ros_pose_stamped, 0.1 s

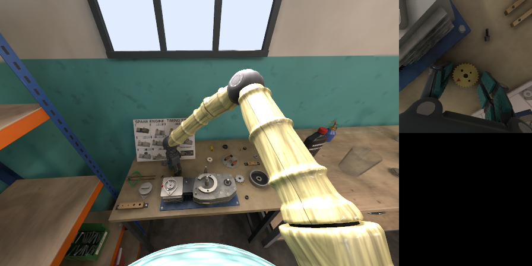R 699 115 844, 0 0 -100, 82 57 0, 64. Camera 137 -7 1575, 79 -6 -61, -7 -100 0
pose: {position: {x: 0.6992, y: 0.1153, z: 0.8443}, orientation: {x: -0.463, y: -0.886, z: -0.001, w: 0.001}}
gripper: {position: 0.0644}

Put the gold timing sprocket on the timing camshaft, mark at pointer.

pose: {position: {x: 0.6994, y: 0.1151, z: 0.8411}, orientation: {x: -0.463, y: -0.887, z: -0.002, w: 0.000}}
